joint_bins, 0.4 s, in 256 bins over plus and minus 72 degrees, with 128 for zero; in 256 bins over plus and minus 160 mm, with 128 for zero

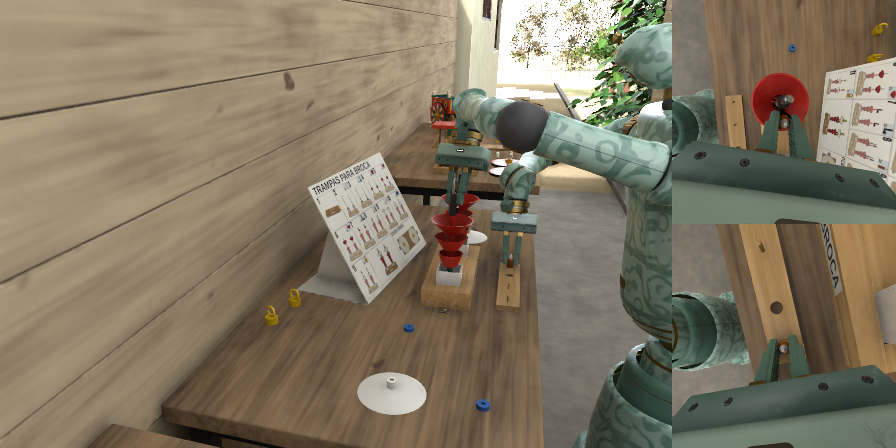R joints 82 48 -89 126 -127 76 -34, 404 -101 783, 0 38 -93, 100 -1 -1, 15. L joints 122 7 -98 82 -134 135 96, 537 62 984, 10 37 -92, 96 -27 0, 15. Torso joints 214. Base. Camera 411 1286 1344, 30 -90 -33, -95 -31 -2

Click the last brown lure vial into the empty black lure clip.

128 128 128 128 128 128 128 25 128 128 128 128 128 128 128 60 128 128 128 128
